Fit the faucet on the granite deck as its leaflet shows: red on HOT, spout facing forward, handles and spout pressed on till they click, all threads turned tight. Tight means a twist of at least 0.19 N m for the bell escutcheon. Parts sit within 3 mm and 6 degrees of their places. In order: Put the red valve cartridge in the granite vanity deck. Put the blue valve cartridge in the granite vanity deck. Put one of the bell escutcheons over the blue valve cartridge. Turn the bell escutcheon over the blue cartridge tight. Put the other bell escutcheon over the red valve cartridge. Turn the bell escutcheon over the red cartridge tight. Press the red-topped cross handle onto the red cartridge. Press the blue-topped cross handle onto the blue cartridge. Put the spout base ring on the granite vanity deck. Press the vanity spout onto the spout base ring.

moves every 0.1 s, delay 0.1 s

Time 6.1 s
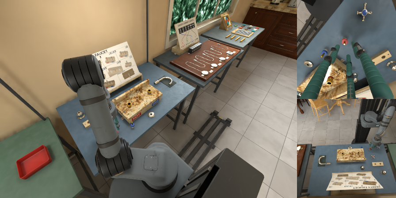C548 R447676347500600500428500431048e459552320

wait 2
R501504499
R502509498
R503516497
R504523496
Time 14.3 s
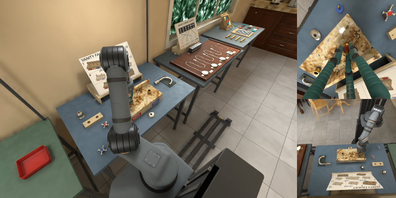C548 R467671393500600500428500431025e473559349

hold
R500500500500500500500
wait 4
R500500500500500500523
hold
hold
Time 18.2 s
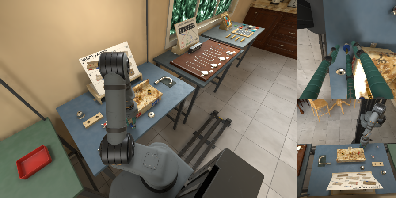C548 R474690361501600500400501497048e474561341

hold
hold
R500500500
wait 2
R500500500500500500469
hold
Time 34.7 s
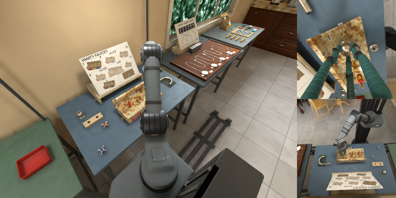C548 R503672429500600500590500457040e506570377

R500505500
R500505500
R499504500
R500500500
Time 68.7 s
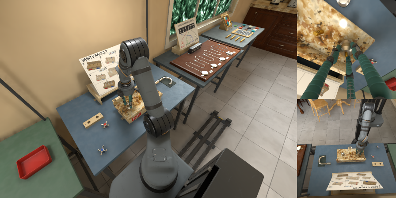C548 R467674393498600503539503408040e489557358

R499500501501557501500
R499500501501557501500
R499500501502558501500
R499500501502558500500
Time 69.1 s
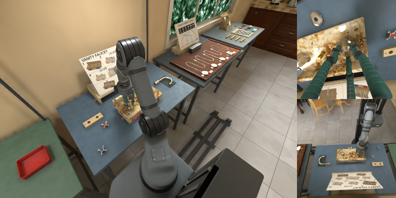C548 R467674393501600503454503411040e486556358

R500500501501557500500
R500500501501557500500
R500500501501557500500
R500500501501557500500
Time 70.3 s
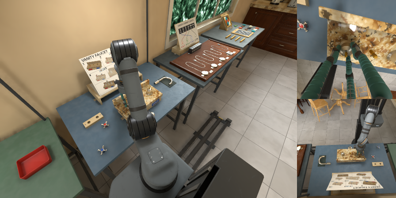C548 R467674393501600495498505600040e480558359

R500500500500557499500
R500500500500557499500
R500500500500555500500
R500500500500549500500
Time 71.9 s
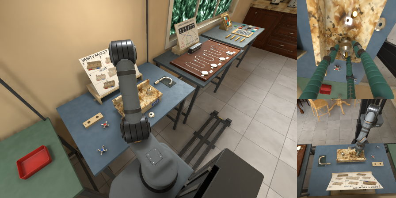C548 R467674393496600498599504513052e479557356

R500500500501467499500
R500500500501455499500
R500500500501447499500
R500500500501444499500
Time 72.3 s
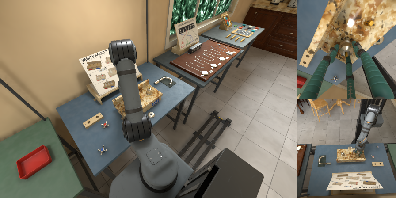C548 R467674393499600498578502563052e479557357

R500500500501443499500
R500500501501443500500
R500500500501443500500
R500500500501443500500
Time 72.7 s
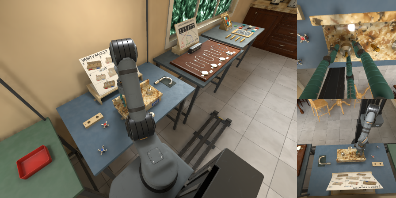C548 R467674394500600499501501600052e480557357

R500500500500443500500
R500500500499443500500
R500500500499444500500
R500500501500444500500
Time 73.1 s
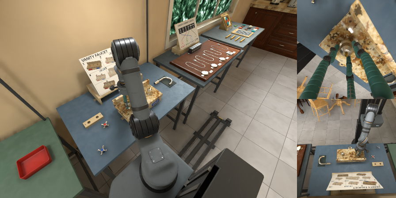C548 R467674393501600500423501564052e482556358

R500500500500443500500
R499500500499443500500
R499500500499444500500
R500500500500444500500
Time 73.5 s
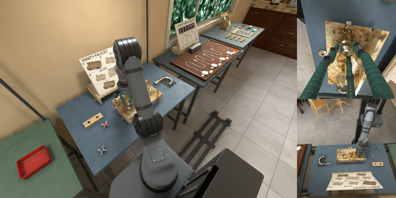C548 R467674394501600500402501482052e483556358

R500500500500443500500
R500500500499443500500
R500500500499443500500
R500500500500443500500
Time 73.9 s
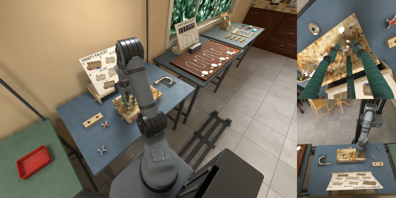C548 R467674394500600500451500413052e486557359

R500500500500443500500
R500500500500443499500
R500500500500443499500
R500500500500443500500
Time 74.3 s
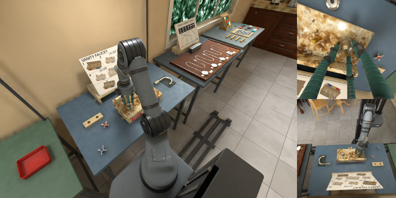C548 R467674393500600500536500407052e487557359

R500500500500443500500
R500500500500444500500
R500500500500445499500
R500500500500451499500
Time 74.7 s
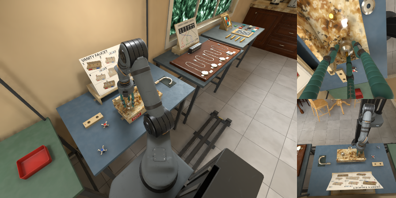C548 R467674394500600500594500467052e489558359

R500500500500460500500
R500500500500477500500
R500500500500492500500
hold
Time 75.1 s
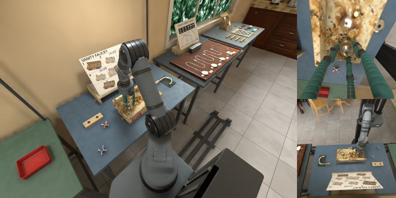C548 R467674393500600500599500516052e490558359

hold
R500500500500501500478
hold
hold
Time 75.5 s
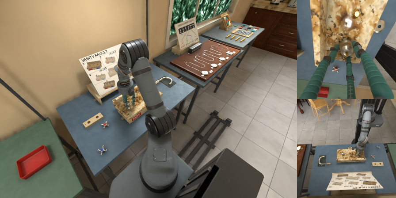C548 R467674393500600500599500516050e490558359

hold
hold
hold
hold
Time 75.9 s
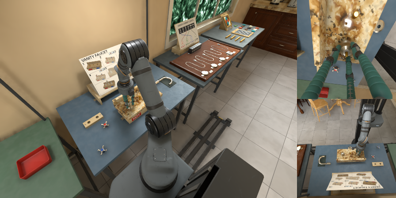C548 R467674393500600500599500515040e490558359

hold
R499500500500503500500
R499500500500516500500
R499500500500532501500
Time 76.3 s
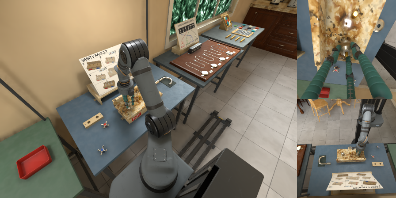C548 R467674393500600500599500510040e490558359

R499500500500545501500
R499500500500554501500
R499500501500556501500
R499500500500557501500
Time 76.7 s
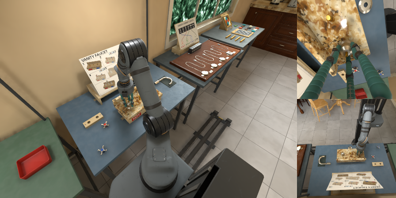C548 R467674393501600500581499442040e488558359

R499500500501557501500e501500500
R499500500501557501500
R499500501501556501500
R499500501501556501500
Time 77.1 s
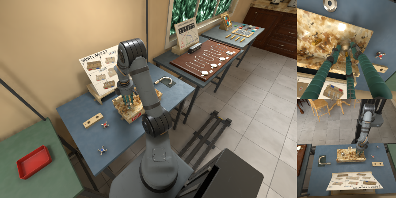C548 R467674393501600499508499400040e487558359

R499500501501557501500
R499500500501557501500
R499500500501556501500
R500500500501556501500
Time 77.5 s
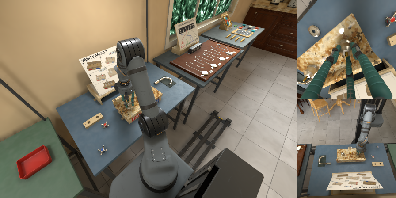C548 R467674393501600499429500430040e486557359

R500500501501557500500
R500500501501557500500
R500500500501556500500
R500500500501557500500
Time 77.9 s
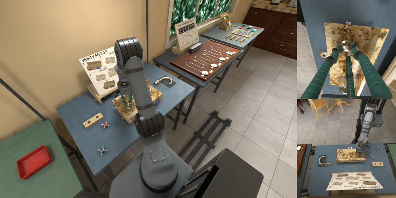C548 R467674393500600499400500509040e484557359

R500500500501556500500
R500500500501556500500
R500500501501556500500
R500500501501557500500
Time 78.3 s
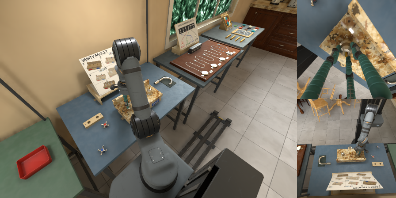C548 R467674393500600499442501582040e482557359

R500500501501557499500
R500500501501557499500
R500500501501557499500
R500500501501556499500
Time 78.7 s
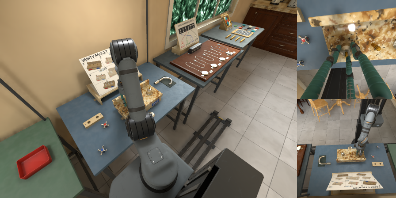C548 R467674393499600499526501596040e480557358

R500500501501556499500
R500500501501553499500
R500500501501540499500
R500500501500526499500
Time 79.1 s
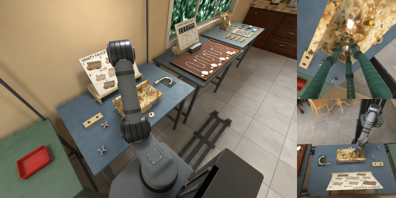C548 R467674393500600500588501547040e478557356

R500500501500520500500
R500500501500518500500
R501500501500512499500e496502496
hold
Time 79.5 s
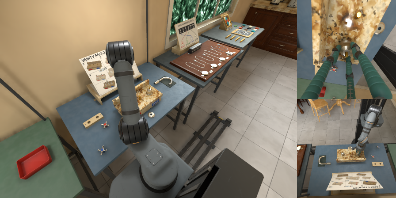C548 R467674393500600500598500519040e477558355

hold
hold
R501500500500499500512
hold
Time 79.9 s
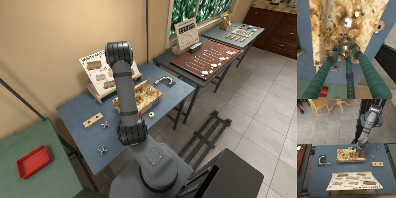C548 R467674393500600500599500517040e476558355

R500500500500500499500
hold
hold
hold
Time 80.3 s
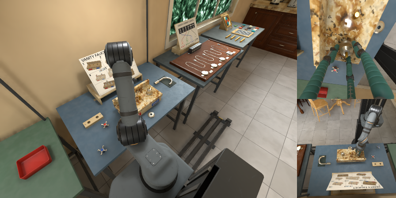C548 R467674393500600500599500517052e476558355

R501500500500492500500
R500500500500476500500
R500500500500461500500
R500500500500451500500
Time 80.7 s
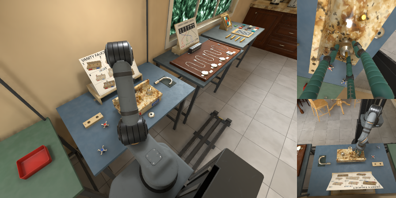C548 R467674393500600500591500541052e476558355

R500500500500445500500
R500500500499443500500
R500500500499443500500
R500500500500444500500
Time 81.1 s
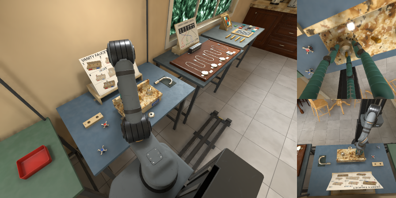C548 R467674393500600500530500595052e478557356

R500500500500443500500
R500500499500443500500
R499500500500444500500
R499500501500443500500
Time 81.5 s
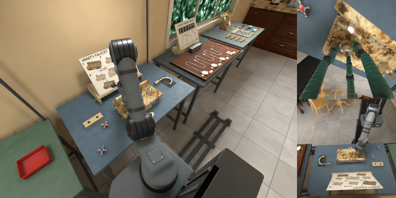C548 R467674393500600500446500584052e480556357

R500500500499443500500
R500500500499443500500
R500500500500443500500
R500500500500444500500
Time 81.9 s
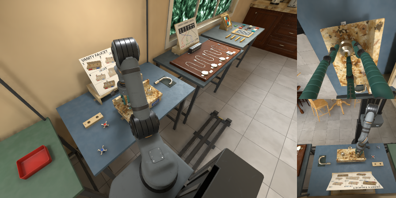C548 R467674393500600500401500512052e482556358

R500500500500443500500
R500500500499443500500
R500500500499443499500
R500500500500443499500
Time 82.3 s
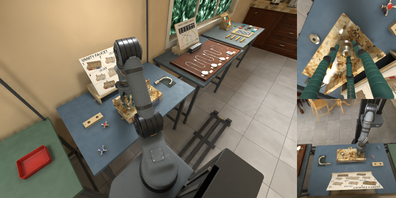C548 R467674393500600500427500431052e484556359

R500500500500444500500
R500500500499443500500
R500500500499443500500
R500501500500443500500
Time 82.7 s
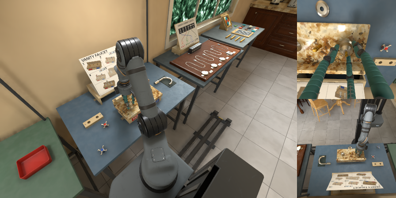C548 R467674393500600500507500400052e485557359

R500500500500444500500
R500500500500443500500
R500500500500443500500
R500500500500443499500
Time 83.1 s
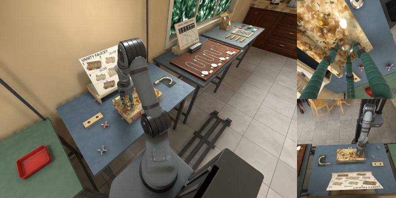C548 R467674393500600500581500441052e487557359

R500500500500447499500
R500500500500454500500
R500500500500466500500
R500500500500484500500
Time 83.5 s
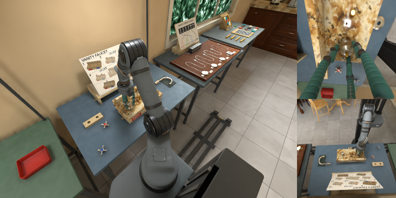C548 R467674393500600500599500513052e489558359

hold
hold
R500500500500500500478
hold
hold
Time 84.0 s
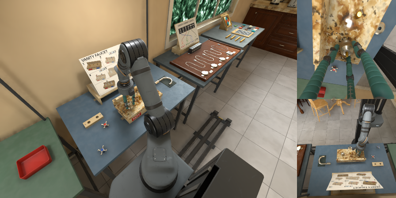C548 R467674393500600500598500521051e489558359

hold
hold
hold
hold
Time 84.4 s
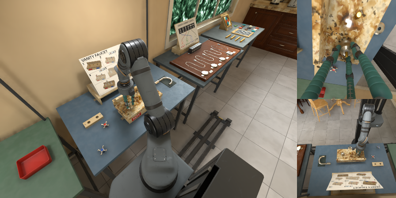C548 R467674393500600500598500521040e489558359

hold
R499500500500502500500
R499500500500516500500
R499500500500532501500
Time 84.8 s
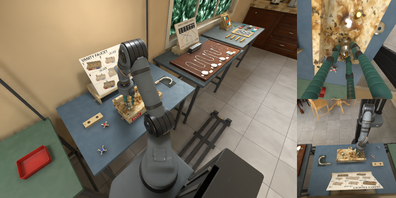C548 R467674393500600500598500520040e489558359

R499500500500545501500
R499500500500553501500
R499500500500556501500
R499500500500557501500
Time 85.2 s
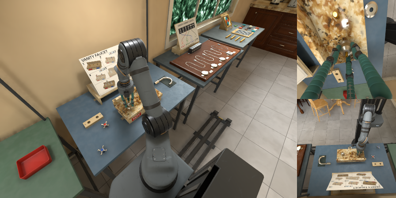C548 R467674393501600500591499458040e488558359

R499500500501557501500
R499500500501557501500
R499500500501557501500
R499500500501557501500
